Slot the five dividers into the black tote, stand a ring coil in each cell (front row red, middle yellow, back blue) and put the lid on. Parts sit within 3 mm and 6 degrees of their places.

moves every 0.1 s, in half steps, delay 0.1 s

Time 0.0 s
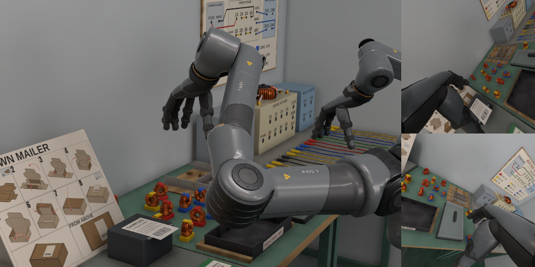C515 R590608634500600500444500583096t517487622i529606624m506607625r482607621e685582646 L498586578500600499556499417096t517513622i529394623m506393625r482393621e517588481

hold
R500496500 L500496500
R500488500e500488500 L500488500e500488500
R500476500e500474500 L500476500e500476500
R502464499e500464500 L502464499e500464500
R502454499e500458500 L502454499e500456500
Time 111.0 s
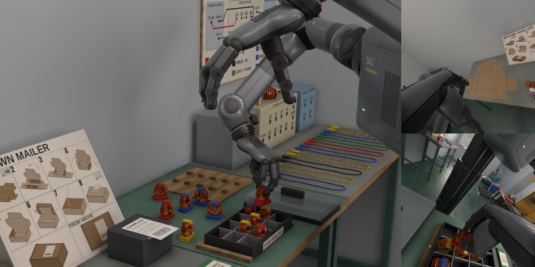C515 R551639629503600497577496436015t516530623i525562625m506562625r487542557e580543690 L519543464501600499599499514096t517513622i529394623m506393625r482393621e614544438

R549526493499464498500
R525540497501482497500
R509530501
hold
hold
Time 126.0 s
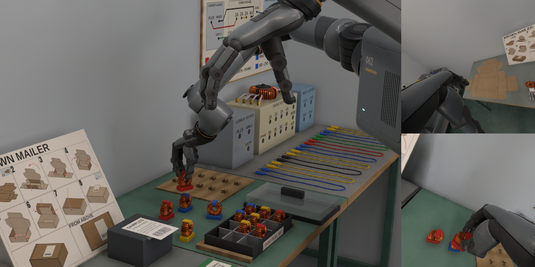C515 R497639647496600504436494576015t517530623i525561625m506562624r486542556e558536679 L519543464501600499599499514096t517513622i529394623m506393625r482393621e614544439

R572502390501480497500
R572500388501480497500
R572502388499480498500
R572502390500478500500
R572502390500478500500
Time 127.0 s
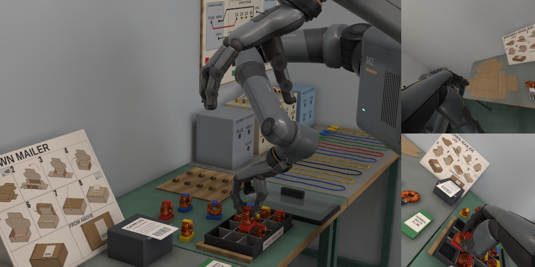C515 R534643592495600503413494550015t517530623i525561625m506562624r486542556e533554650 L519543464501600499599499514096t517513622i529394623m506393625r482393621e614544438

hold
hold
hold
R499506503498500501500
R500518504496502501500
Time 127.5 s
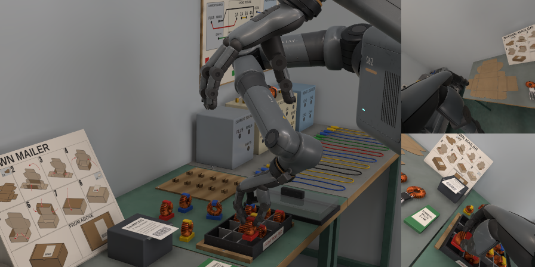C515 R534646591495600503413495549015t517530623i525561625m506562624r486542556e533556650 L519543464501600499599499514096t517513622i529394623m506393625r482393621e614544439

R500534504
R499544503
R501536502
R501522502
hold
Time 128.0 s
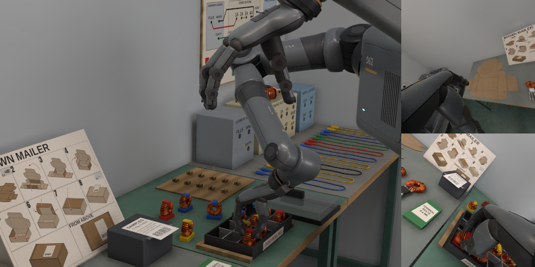C515 R534655592495600501414495550015t517530623i525561625m506562624r486542556e534561648 L519543464501600499599499514096t517513622i529394623m506393625r482393621e614544439

hold
R500500500
hold
Rt503519494i499490497m500491496
R500500500t501507499i500497499m500497499
R500502500t500499500i500501500m500501500
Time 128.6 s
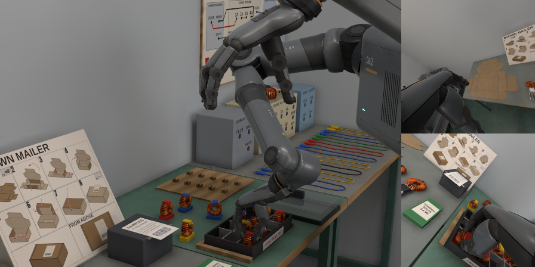C515 R534656592495600501414495550015t517530623i525562625m506562624r486542556e534561648 L519543464501600499599499514096t517513622i529394623m506393625r482393621e614544439

Rt500499500i500501500
Rt500499500i500502500m500502500
R502498499t500498500i500502500m500502500
R502494499t500495500i501506500m500505500r500499502
R500490500m500505500r500499505
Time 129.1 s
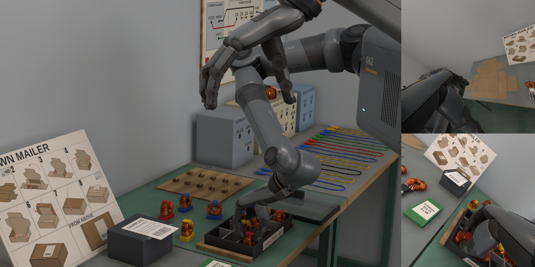C515 R534656592495600501414495550023t517526624i525566625m506566625r487542557e534561648 L519543464501600499599499514096t517513622i529394623m506393625r482393621e614544439

R500484500t500498500r500499505
R500464500r500499506
R494446502r500499505
R461454522502496499500r500499505
R424472541502492499500
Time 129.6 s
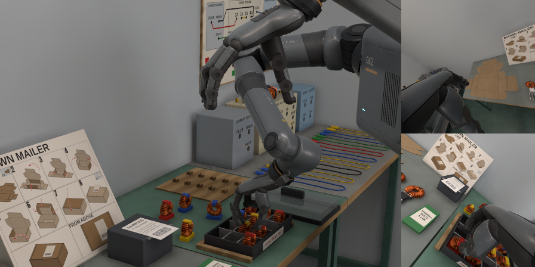C515 R531646593495600502413495549029t517524624i526569625m506569625r487540565e534553653 L519543464501600499599499514096t517513622i529394623m506393625r482393621e614544439

R401490554500490500500
R391504561500488500500
R389508563502488499500
R396508558502490499500
R424520543500492500500
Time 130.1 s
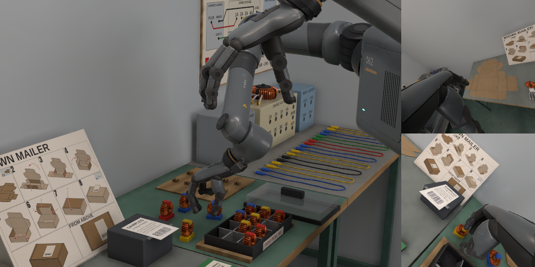C515 R502647609496600502408495540029t517524624i526569625m506569625r487540567e542542665 L519543464501600499599499514096t517513622i529394623m506393625r482393621e614544438

R456530524
R481522512501498502500
hold
hold
hold
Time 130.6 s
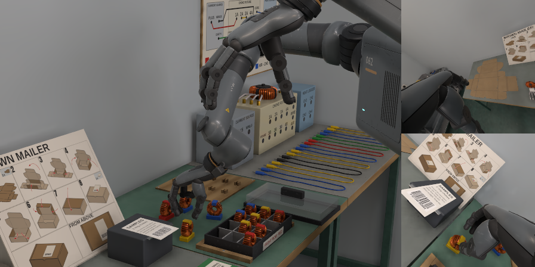C515 R496651612495600502407495537029t517524624i526569625m506569625r487540567e542544665 L519543464501600499599499514096t517513622i529394623m506393625r482393621e614544439

hold
R499518498t500503500i500496500m500497500
R500534496497498499500t500505500i499494500m500495500
R500530496t500505500m500495500
R500518500500500500500t500505500i499494500m500495500
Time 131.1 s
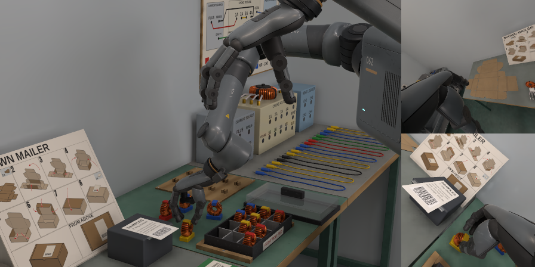C515 R496656611496600501407495537020t517528624i525565625m506565625r487540567e541547663 L519543464501600499599499514096t517513622i529394623m506393625r482393621e614544439

Rt500504500i499494500m500495500
Rt500499500i500499500m500497500
Rt501510497i500495498m500496498r500500499
Rt502520493i499491496m500492496r500500497
Rt503528490i499487495m500489495
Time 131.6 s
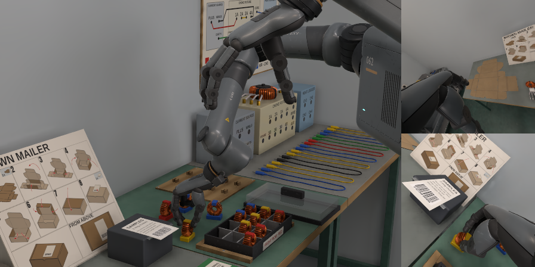C515 R496657611496600502407495537016t517530623i525562625m506563625r487540566e540548663 L519543464501600499599499514096t517513622i529394623m506393625r482393621e614544439

Rt503526491m500489495r500500497
Ri499486496m500488495r500500497
R500496500r500500497
R500480500r500500497
R502456499
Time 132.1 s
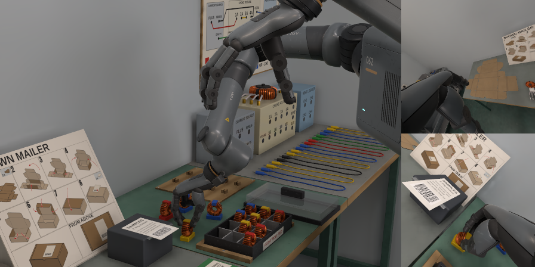C515 R496655612496600502407495537015t516531623i525562625m506562624r487540561e541547664 L519543464501600499599499514096t517513622i529394623m506393625r482393621e614544439

R510426494500502500500i499486495r500501497e511452513
R528410484500504500500
R562436467500508500500
R595476452500512500500r500501498
R607500445502514499500
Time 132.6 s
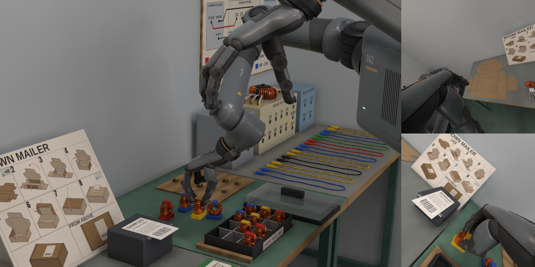C515 R509639605495600501410495542015t516531623i525562625m506562624r487541558e542539665 L519543464501600499599500514096t517513622i529394623m506393625r482393621e614544438

R602510447502514499500
R571528463
R536542482500504500500
R513530495
R504510500
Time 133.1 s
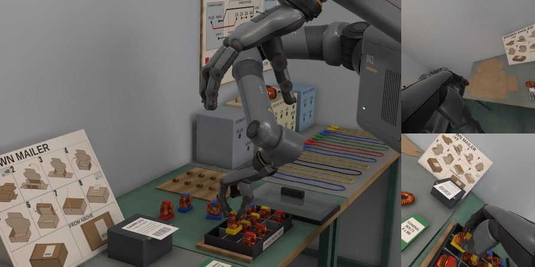C515 R525646597495600502413494549015t516530623i525562625m506562624r487542556e536549656 L519543464501600499599499514096t517513622i529394623m506393625r482393621e614544438

hold
hold
R499506498498502501500
R497514499498504501500
R498532501
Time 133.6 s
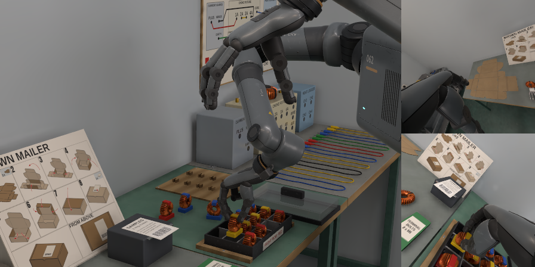C515 R525647597495600502414495550015t516530623i525562625m506562624r487542556e535550655 L519543464501600499599499514096t517513622i529394623m506393625r482393621e614544438

R501544502
R502536499
R500520500
R500508500
R500502500
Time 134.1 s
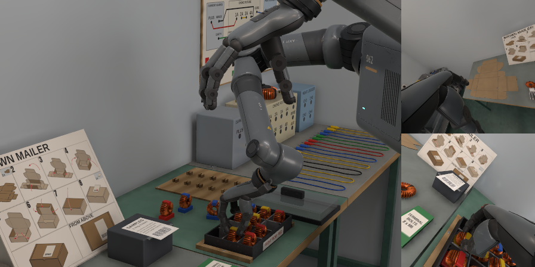C515 R525655597495600502414495550015t516530623i525562625m506562624r487542556e535556653 L519543464501600499599499514096t517513622i529394623m506393625r482393621e614544438

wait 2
R500502500t503519493i499490496m500491496r500501500
Rt501507498i500496499m500497499
Rt500499500i500501500m500501500r500499500
Rt500499500i500501500r500499500
R501498502t500499500i500502500m500502500
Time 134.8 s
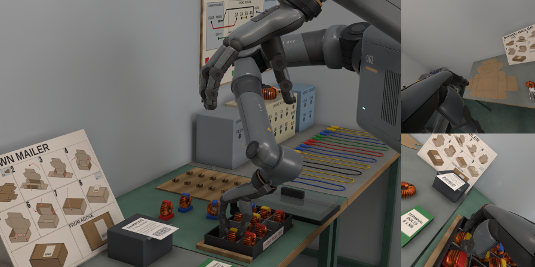C515 R525656597495600502414495550018t516529624i525563625m506564625r487542556e535556653 L519543464501600499599499514096t517513622i529394623m506393625r482393621e614544438

R501494502t500498500i500502500m500502500
R500490500t500495500i501507500m500506500r500500502
R500484500i501505500m500505500r500499505
R500464500t501497500m500503500r500498506
R498446505t501500500r500499506
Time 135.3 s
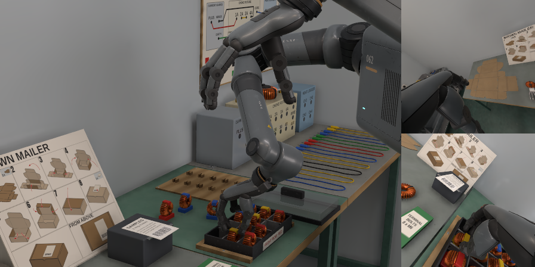C515 R525652597495600502414495550029t516524624i526569625m506569625r487541560e535553654 L519543464501600499599499514096t517513622i529394623m506393625r482393621e614544438

R482452537r500500505
R463470575r500500504
R452490601
R447502611
R444506613
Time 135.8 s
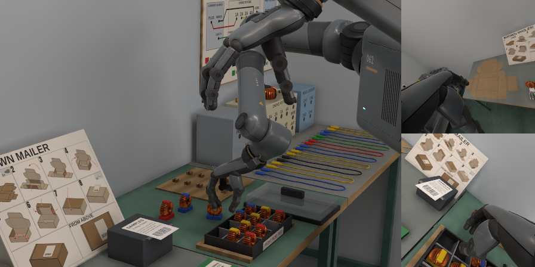C515 R516644614495600502414495550029t517524624i526570625m506569625r487540566e547540671 L519543464501600499599499514096t517513622i529394623m506393625r482393621e614544438

R444506613
R445506612
R447506611
R447504611502502499500
R450508606
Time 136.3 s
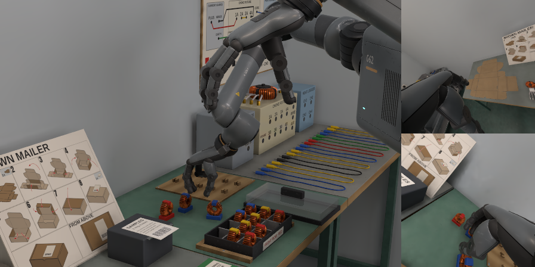C515 R501646644496600502414495550029t517524624i526570625m506569625r487540566e562534681 L519543464501600499599499514096t517513622i529394623m506393625r482393621e614544438

R463520575
R478530541e486510493
R491522514
R497506503
hold
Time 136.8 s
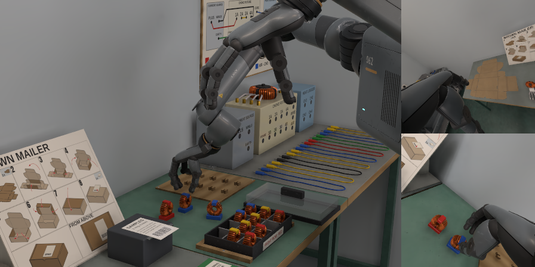C515 R493651659496600502414495551029t517524624i526570625m506569625r487540566e561536681 L519543464501600499599499514096t517513622i529394623m506393625r482393621e614544438

hold
hold
hold
R501518497500498500500t500505500i499493500m500495500
R501534497
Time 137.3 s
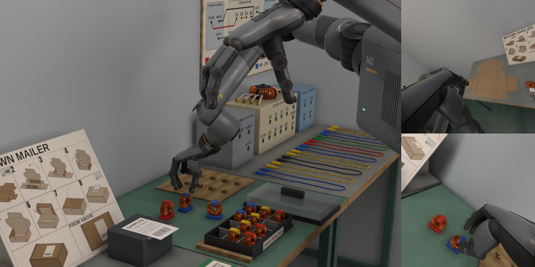C515 R493652659496600502414495551028t517524624i526569625m506569625r487540566e560537681 L519543464501600499599499514096t517513622i529394623m506393625r482393621e614544438

R502530499i499493499m500494500
R500518500t500504500i499493499m500494500
Rt500499500i500498500m500494500
Rt500501499m500499499
Rt501511497i500495498m500496498r500501499
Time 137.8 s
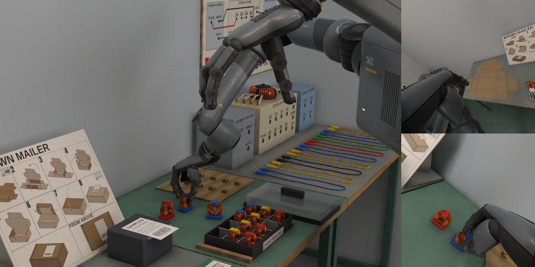C515 R494657659496600502414495550018t517527624i525562625m506562625r487540566e558539680 L519543464501600499599499514096t517513622i529394623m506393625r482393621e614544438

Rt502522493i499490496m500493496r500500497
Rt503527491i499487495m500489495
Rr500500497
Rm500488494r500500497
R500496500i499487495r500500497
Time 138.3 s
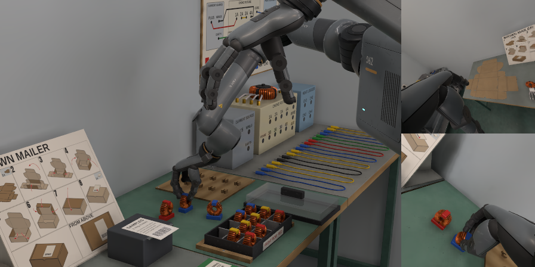C515 R494657658496600502414495550015t517530623i525561625m506562624r487540562e558539680 L519543464501600499599499514096t517513622i529394623m506393625r482393621e614544438

R500482500m500488495r500500497
R500460500
R504430494r500501497
R511414485
R532432455
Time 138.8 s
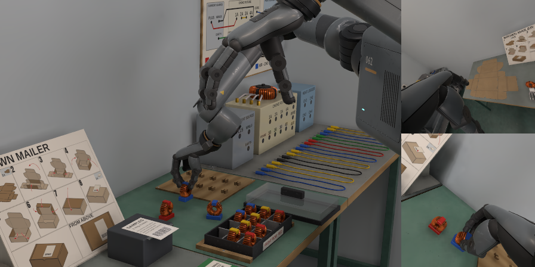C515 R495644657495600502414495550015t517530623i525561624m506561624r487541558e566532683 L519543464501600499599499514096t517513622i529394623m506393625r482393621e614544438

R551464422r500501499
R561488405500498500500e480496488
R562498402
R562502402r500501499
R565504403
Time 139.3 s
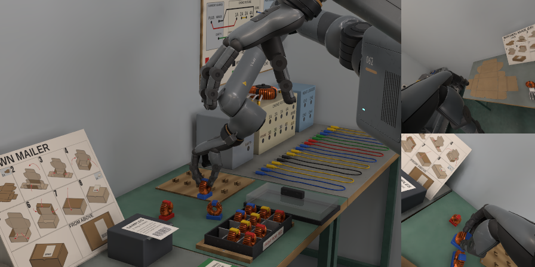C515 R511639633495600502413494549015t517530623i525561624m506561624r487542557e561532680 L519543464501600499599499514096t517513622i529394623m506393625r482393621e614544438

R564506406
R558514413
R539528441
R517538472499498498500
R505528491
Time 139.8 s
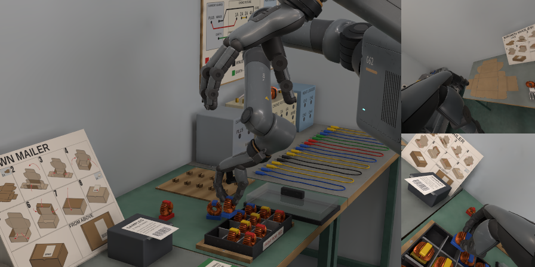C515 R523645615495600502413495549015t517530623i525561624m506561624r486543556e547541670 L519543464501600499599499514096t517513622i529394623m506393625r482393621e614544438

hold
hold
hold
R501508502499502498500
R497520503
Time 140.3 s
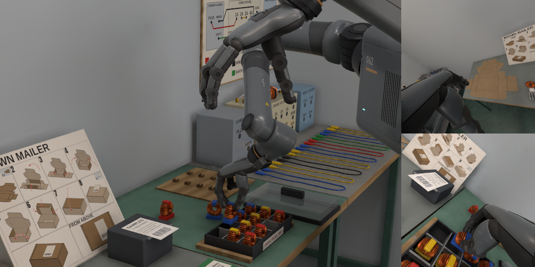C515 R524647615496600502413496549015t517530623i525561624m506561624r486543556e546543670 L519543464501600499599499514096t517513622i529394623m506393625r482393621e614544438

R497536503
R501546502e480524482
R501536502e485520484
R500520500
hold
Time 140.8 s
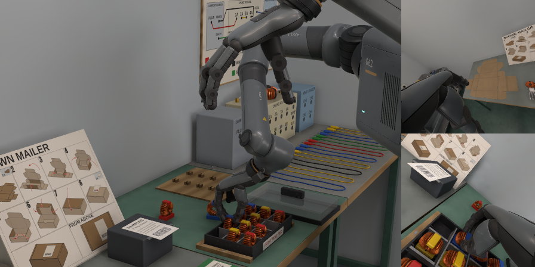C515 R523656615497600502413496550015t517530623i525561624m506561624r486543556e543548667 L519543464501600499599499514096t517513622i529394623m506393625r482393621e614544439

R500500500
hold
hold
R500502500t503520493i499491497m500492496
R500504500t501507498i500497499m500497499
